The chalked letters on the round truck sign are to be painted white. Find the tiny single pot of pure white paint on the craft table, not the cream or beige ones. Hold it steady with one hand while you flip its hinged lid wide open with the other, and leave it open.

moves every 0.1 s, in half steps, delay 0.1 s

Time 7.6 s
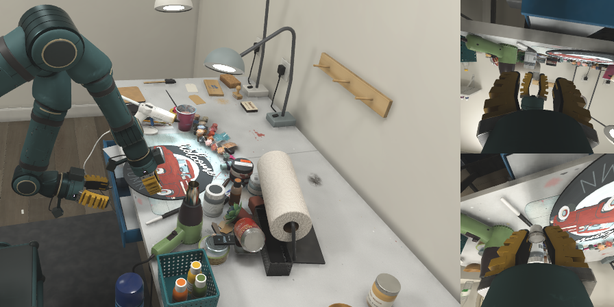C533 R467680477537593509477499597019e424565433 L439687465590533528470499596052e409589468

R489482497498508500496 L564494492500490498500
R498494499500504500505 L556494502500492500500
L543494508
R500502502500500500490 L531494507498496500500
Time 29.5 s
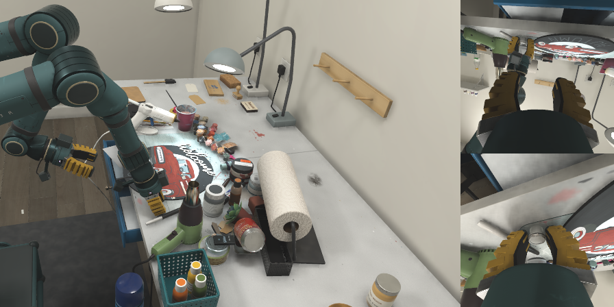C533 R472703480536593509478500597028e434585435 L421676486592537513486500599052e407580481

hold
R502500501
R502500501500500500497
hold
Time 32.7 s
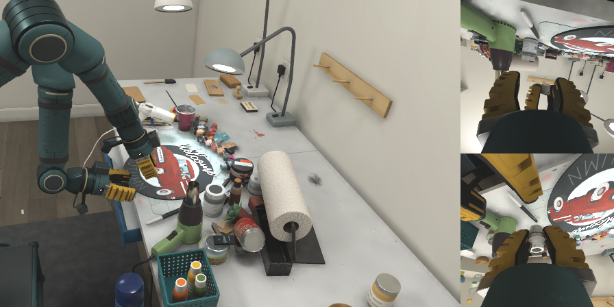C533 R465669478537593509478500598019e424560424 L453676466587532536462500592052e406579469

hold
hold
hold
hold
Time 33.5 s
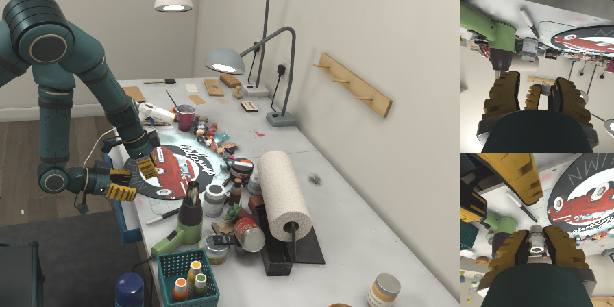C533 R465669478537593509478500598019e424560424 L453676466588532536462500593052e406579470

hold
hold
hold
hold
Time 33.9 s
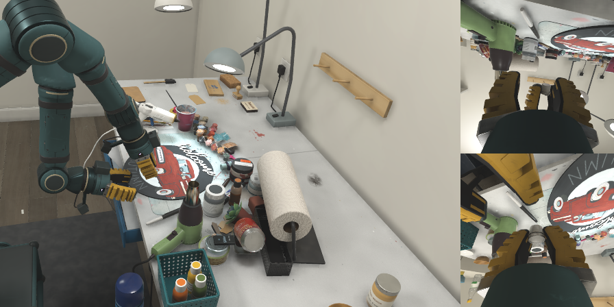C533 R465669478537593509478500598019e424560424 L453676466588532536462500593052e406579470

hold
hold
hold
hold
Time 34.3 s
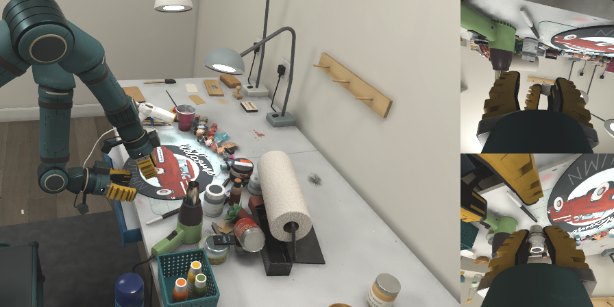C533 R465669478537593509478500598019e424560424 L453676466588532536462500593052e406579470

hold
hold
hold
hold
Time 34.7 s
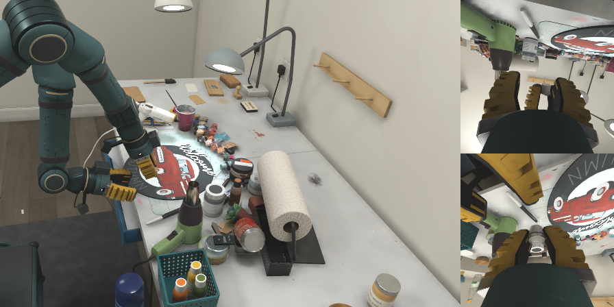C533 R465669478537593509478500598019e424560424 L453676466588532536462500593052e406579470

hold
L513498503504500491500
L524498506507502480500
L531498507510502475500
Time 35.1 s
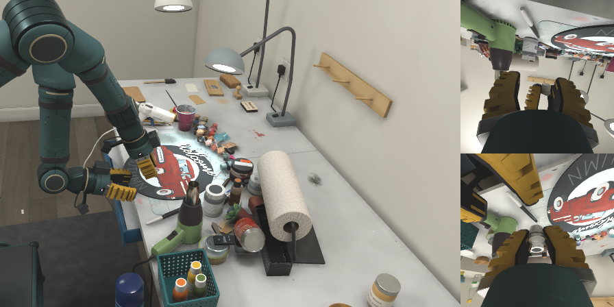C533 R465669478537593509478500598019e424560424 L454676467588530536462500593052e406580469

L528498505509500477500
L522498505506500484500
L513498503
hold
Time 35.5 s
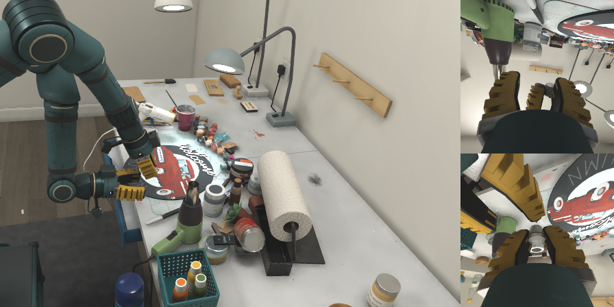C533 R465669478537593509478500598019e424560424 L459676468592514537463500593052e408586466

L502496501
L502482500
L502468500499500502500
L500460500494500516500
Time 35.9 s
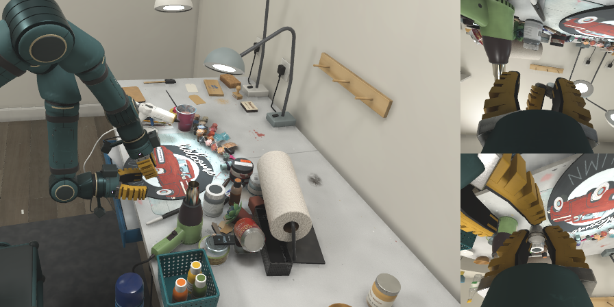C533 R465669478537593509478500598019e424560424 L460675468592514537463500593052e408585466

L500464500490500525500
L500476500493500520500
hold
hold
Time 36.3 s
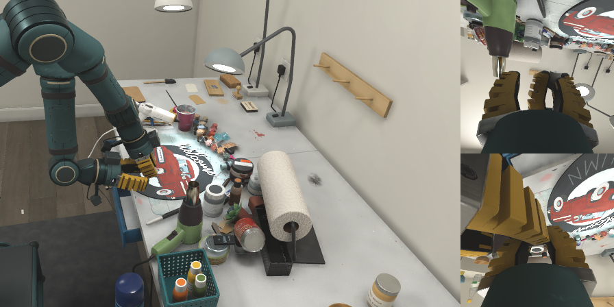C533 R465669478537593509478500598019e424560424 L460668468589527536463500593052e404573471

L500494500503500489500
L500488500509500477500
L500486500513502468500
L500488500512504466500
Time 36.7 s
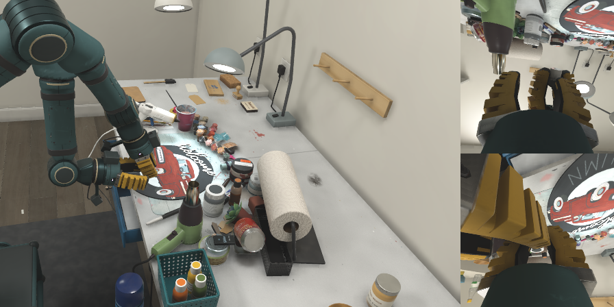C533 R465669478537593508478500598019e424560424 L460666468592517537463500593052e405577468

L500488500511504470500
L501486498509504477500
L503486497506506482500
L506488500505508486500
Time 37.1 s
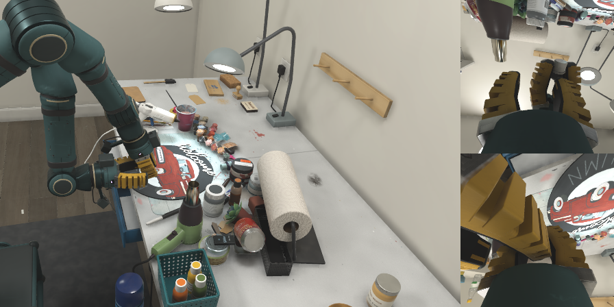C533 R465669478537593508478500598019e424560424 L460664468594498534466500594052e406582464

L511490501502508493500
L513492501501508498500
L517494502500512500500
L517500502500514500500
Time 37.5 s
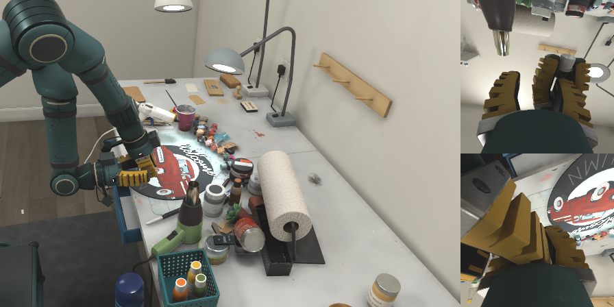C533 R465669478537593509478500598019e424560424 L462661468595491529471500596052e406582464

L519504503500514500500
L519508501500514500500
L519508501500514500500
L519508503500510500500
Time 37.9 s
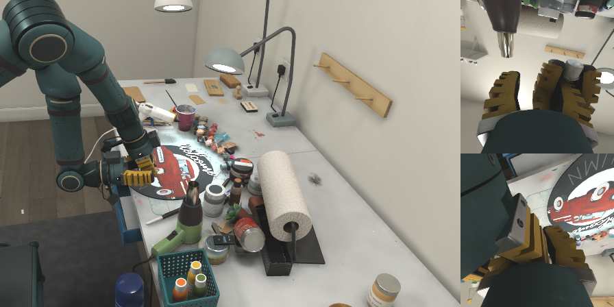C533 R465669478537593509478500598019e424560424 L466662468598491520480500598052e407583465

L517508502500506500500
L513508501
L509506502
L502502501
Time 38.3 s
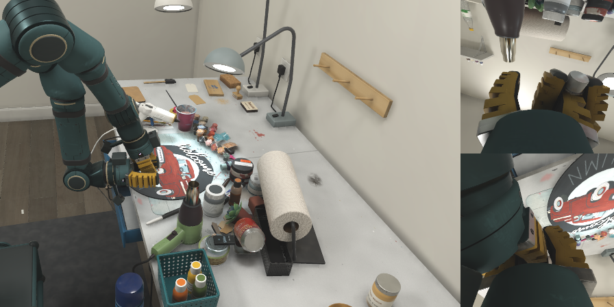C533 R465669478537593509478500598019e424560424 L470664469598491515485500599052e408585466

L494498500
L481496497
L457496494
L434500492
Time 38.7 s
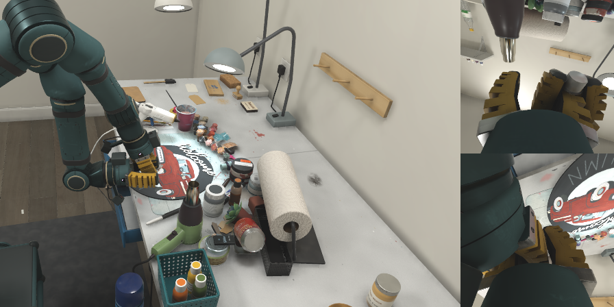C533 R465669478537593509478500598019e424560424 L467663469599491515485500599052e407584466

L412510487
L397520484
L395528485
L402534485e500544449
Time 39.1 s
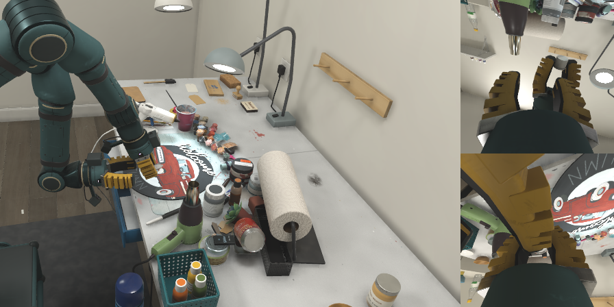C533 R465669478537593509478500598019e424560424 L449666466599491514485500599052e407587462

L438524491e496534451
L478508495e496514474
hold
hold
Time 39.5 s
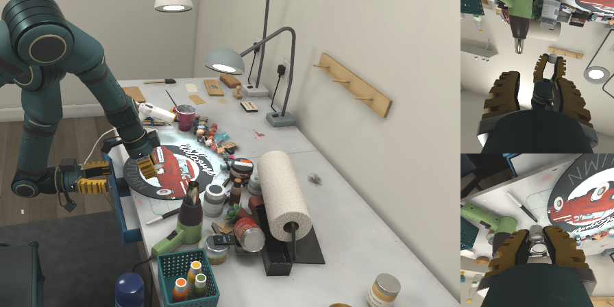C533 R465669478537593509478500598019e424560424 L438669464599491514485500599052e407591456

R511524501500498500500 L464510497e495520472
R522550505500494500500 L431518497499500502500e485530440
R528576505500492500500 L428520516498500515500e487514456
R531584507500492500500 L446514538497498528500e495488497
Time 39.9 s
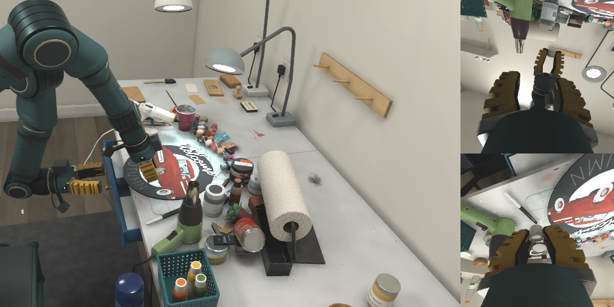C533 R468676479536593509476500597019e428567427 L429672464599493514486500599052e405595448

R524588506500494500500 L458512554496498534500e504472526
R517582504500496500500e527566518 L473508542496498526500e504478524
R509550502e518542506 L488502519
R502520500502498500500
